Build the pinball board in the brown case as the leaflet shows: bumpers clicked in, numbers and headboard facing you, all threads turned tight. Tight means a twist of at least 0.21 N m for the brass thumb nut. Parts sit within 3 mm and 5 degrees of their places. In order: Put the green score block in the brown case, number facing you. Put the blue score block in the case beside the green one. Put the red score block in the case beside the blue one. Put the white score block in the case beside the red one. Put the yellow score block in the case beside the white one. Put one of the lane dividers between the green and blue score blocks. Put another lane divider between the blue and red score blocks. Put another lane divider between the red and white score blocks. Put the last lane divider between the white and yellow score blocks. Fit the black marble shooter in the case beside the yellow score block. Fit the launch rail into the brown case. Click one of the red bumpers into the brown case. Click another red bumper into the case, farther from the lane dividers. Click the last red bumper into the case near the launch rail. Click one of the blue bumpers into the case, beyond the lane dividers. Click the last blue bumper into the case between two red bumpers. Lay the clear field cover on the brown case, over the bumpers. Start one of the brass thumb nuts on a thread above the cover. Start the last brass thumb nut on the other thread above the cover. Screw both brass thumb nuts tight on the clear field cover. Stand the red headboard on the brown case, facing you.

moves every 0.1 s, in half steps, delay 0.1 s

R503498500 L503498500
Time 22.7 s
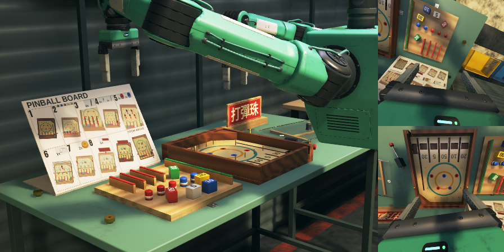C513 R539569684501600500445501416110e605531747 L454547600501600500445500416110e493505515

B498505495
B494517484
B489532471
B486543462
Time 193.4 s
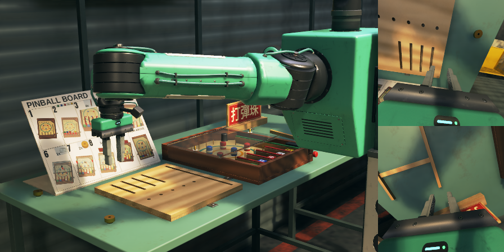C513 R583606775501600499412501452032e667546737 L444606598501600499432500427032e464531509

B521497500
hold
hold
hold
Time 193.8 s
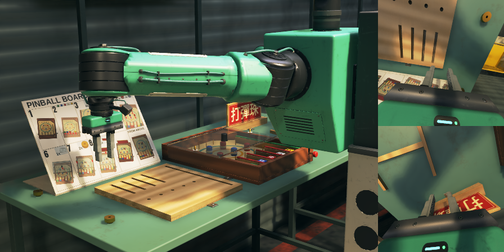C513 R577606782501600499412501452032e662546744 L438606606501600499432500427032e458531515

hold
hold
hold
hold
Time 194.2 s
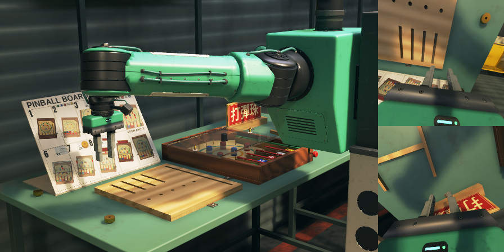C513 R577606782501600499412501452032e662546744 L438606605500600499432500427032e458531516

hold
hold
hold
L493500496503514502509
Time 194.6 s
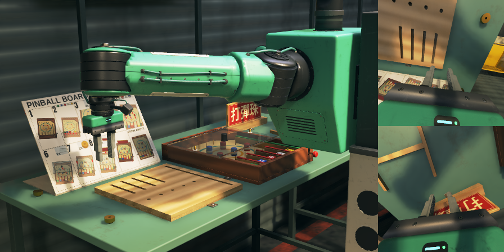C513 R577606782501600499412501452032e662546744 L439606605500600499432500427032e458531516

L483500489506530506500
L459502475510550507500
L435504464514570507500
L414506460519582508500
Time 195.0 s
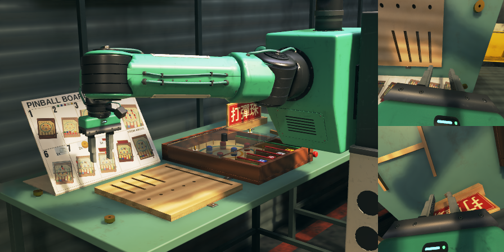C513 R577606782501600499412501452032e662546744 L434606603498600503418500442041e459533512

L403508462520586506500e510510481
L399514472521586504500
L397516485521584502500
L399520493519582500500
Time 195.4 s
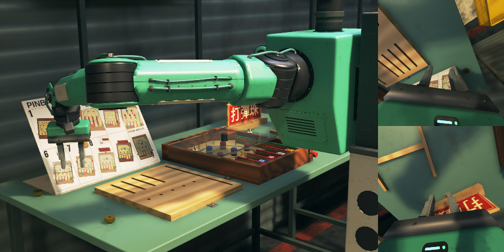C513 R577606782501600500412501452032e662547744 L414609596501598519400502499041e462536507

L402528507517576497500
L406536522515570495500
L424544536512556496500
L445548543507540497500e465540633
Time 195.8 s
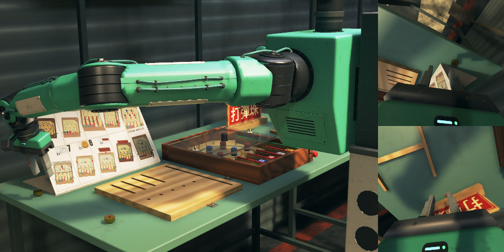C513 R577606782501600500412501452032e662547744 L393615597518595526415501552041e454540523

L470538538504524498500e478534605
L488522526e493518562
L499510509e496512528
hold
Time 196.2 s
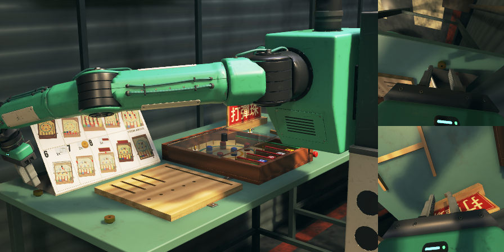C513 R577606782501600499412501452032e662546744 L385623604525593526426501568041e450546543

L502500501499500502500
L502498501
hold
hold
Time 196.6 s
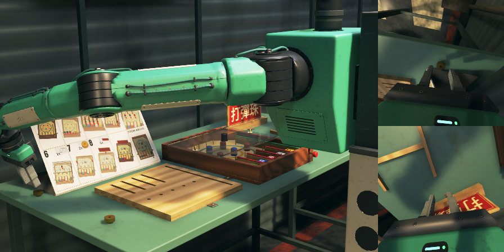C513 R577606782501600499412501452032e662546744 L385624604525593526427501568041e449547544

hold
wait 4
L504496501
hold
hold
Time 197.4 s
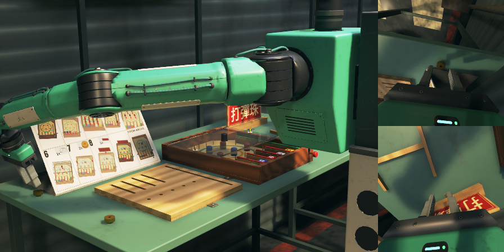C513 R577606782501600499412501452032e662546744 L385624605525593526427501568041e449547543

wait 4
L503504499
L506510502
L508520506
L509528508
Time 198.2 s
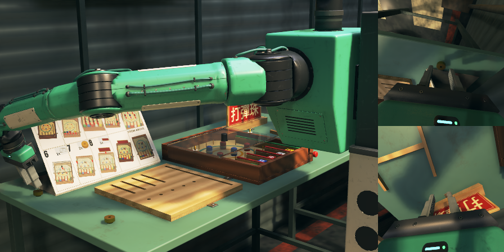C513 R577606782501600499412501452032e662546744 L386625605525593526427501568041e449547543

L509530508
L508524506
L507516504
L505508503
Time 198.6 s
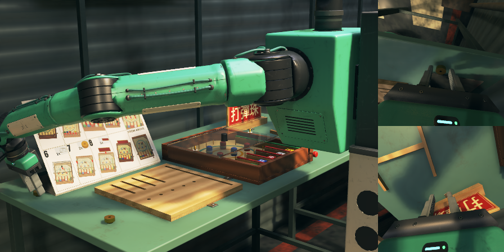C513 R577606782501600499412501452032e662546744 L387631607525593526427501568041e450550545

L503502502
hold
hold
L501498498502500501460
hold
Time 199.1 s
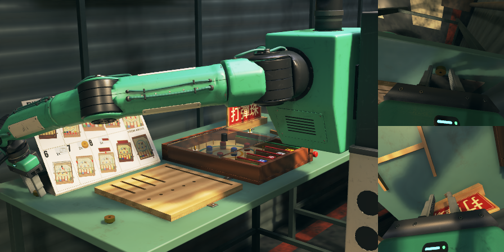C513 R577606782501600499412501452032e662546744 L388632607525593526427501568041e450551545

hold
hold
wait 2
L501488496
L501478491
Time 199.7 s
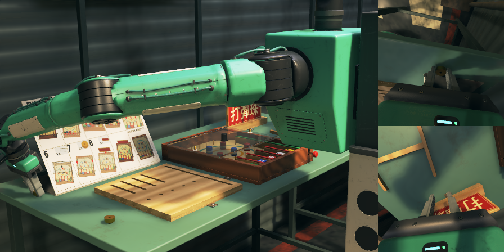C513 R577606782501600499412501452032e662546744 L388632607524593526427500568027e450551545

L503460478
L511444462e502466461
L537432440
L568430425
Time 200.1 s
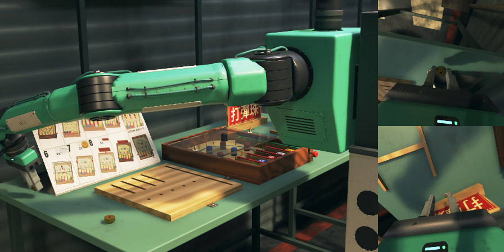C513 R577606782501600499412501452032e662546744 L388625603524593526426500568027e450547539

L599440426499500497500
L620450442
L632462474e549488403
L638470505
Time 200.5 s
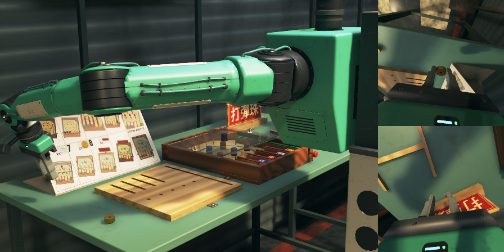C513 R577606782501600500412501452032e662546744 L406612589524594526426500568027e459540511

L637476535
L634482555
L626486571
L620490579501500498500e485492523
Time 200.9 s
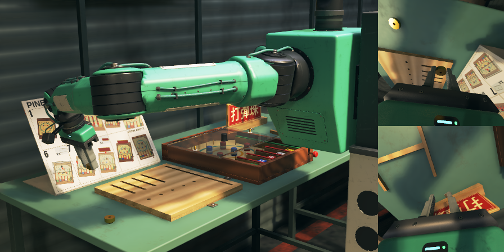C513 R577606782501600499412501452032e662546744 L434607595524594525426500568027e466540500

L615492588501496498500e474484543
L613492594501490498500e467482557
L609492596501482498500e464486570
L606494597501478498500e461484584
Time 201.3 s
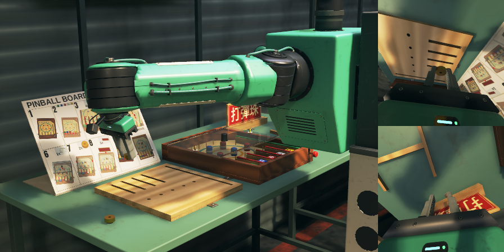C513 R577606782501600499412501452032e662546744 L458606612523594527424500565027e461537507

L604494600500474500500e458480599
L603494602500470500500e459478612
L600496602500466500500e464478627
L599496601501462498500e472478640
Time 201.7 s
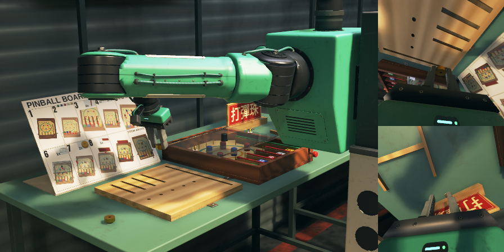C513 R577606782501600499412501452032e662546744 L479605633518594530413501550027e453533527

L599494601503460499500e484476655
L598494603502460501500
L596494604500460500500
L595496603501460498500
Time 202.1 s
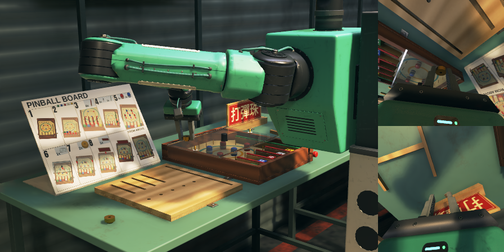C513 R577606782501600499412501452032e662546744 L500604655509594534403500524027e450528558

L593496602503460499500e538496667
L592494604502462501500e554494665
L590494607500466500500e568498658
L588496606501468498500e575506641
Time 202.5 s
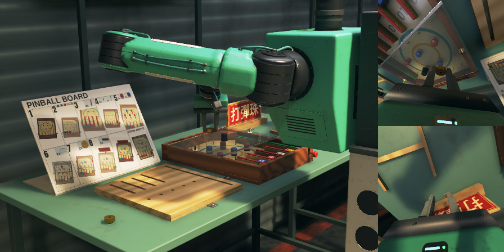C513 R577606782501600499412501452032e662546744 L520603677499594535400501495027e457527593

L586494609503472499500e583508629
L583496610502478501500e589510619
L583500610502484501500e594516608
L582508604503488499500e598528598
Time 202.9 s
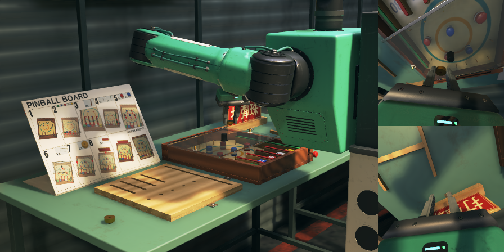C513 R577606782501600499412500452032e662546744 L538603701492594534403501475027e475528622

L573520586e585528575
L562528562
L540526534
L520516513
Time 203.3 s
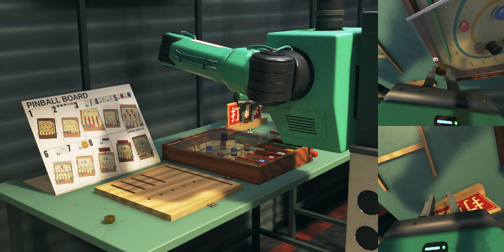C513 R577606782501600499412500452032e662546744 L554607719491594533405501470027e493533638

L504508501
hold
hold
hold
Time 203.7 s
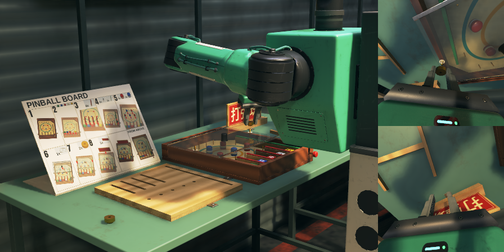C513 R577606782501600499412501452032e662546744 L557610721491594534405501470027e496535640

hold
hold
L498498496
hold
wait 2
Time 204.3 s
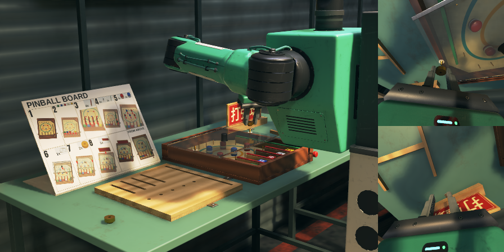C513 R577606782501600499412500452032e662546744 L557610721491594534405501470027e495535640

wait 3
L499504497
L499512497
L501518498
L502518497
L501516496
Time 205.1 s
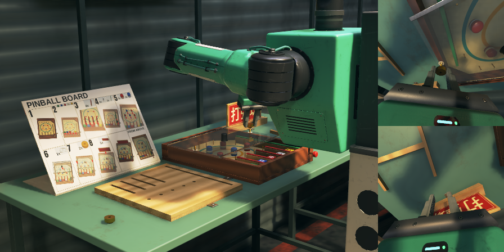C513 R577606782501600499412500452032e662546744 L557612721491594534405501470027e495537640

L499512497
L499506497
hold
hold
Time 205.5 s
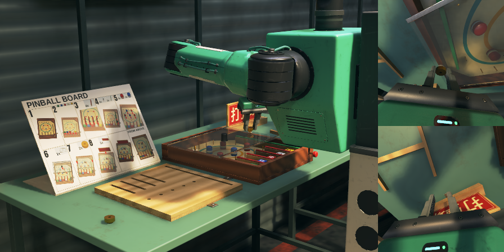C513 R577606782501600499412501452032e662546744 L557615721491594534405501470027e496538641

L499500497500500500510
hold
hold
hold
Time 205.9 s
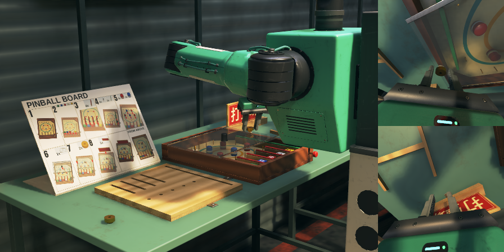C513 R577606782501600499412500452032e662546744 L557615721491594534405501470037e496539641

L499492497
L499482497
R498496492500498500500 L499468494
R497496483500494500500 L496452488e493470493
R490498465500486500500 L485454471498496499500
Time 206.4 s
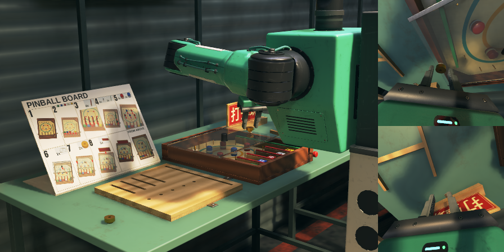C513 R577606782501600499413500452032e662546744 L557612721491594534405501470037e495537640

R480498436500476500500 L469472449497494498500
R468498407500464500512 L451490422496490495507
R459500384500454500500 L435496399496488492500e420490433
R457504373500448500500 L425498386496486492500e416490421
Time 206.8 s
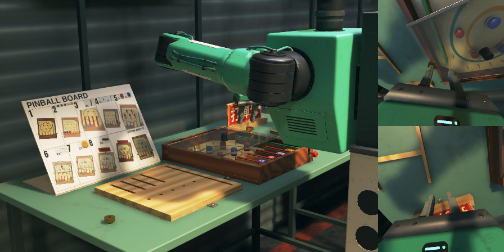C513 R573606770501600499422500438042e662547744 L551606711491594532406502466044e487532634

R457506369500446500500 L423500380494484494500e417492412
R457508369500446500500 L425502378493484493500e421496402
R457510369500448500500 L423500380493484493500e425496393
R461508381500452500500 L423500380492484494500e431496387
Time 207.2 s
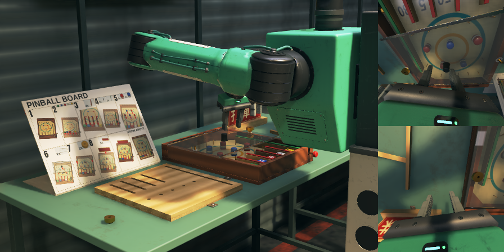C513 R564608743501600500451501413044e656548746 L535606688493596528410506456044e469530615

R467504401500460500500 L423502380492484494500e440498384
R479502431498472499500 L423504380492484494500e443502372
R488500461497484501500 L425508381492484494500e452506365
R495500482 L425510381492484494500e460508357
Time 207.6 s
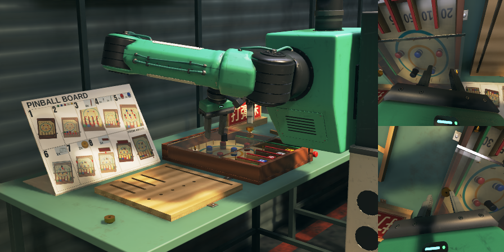C513 R557609723501600501478501402044e646549748 L518606663494597523416507446044e455529589

L425514381493484496500e472512350
R501498496500500500500 L423518380493484496500e484514343
L423524380492484494500e496516339
L422524382492484494500
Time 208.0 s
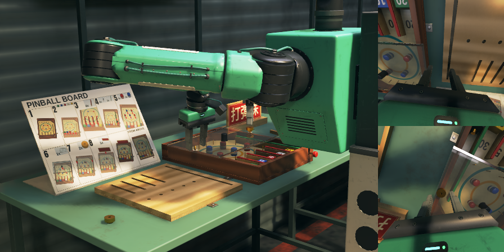C513 R556609721501600500481500402044e645550748 L502609639495598518423507437044e449531558

L424528383493484496500
L425530381493484496500
L424532383492484497500
L424530383492484497500e561522368
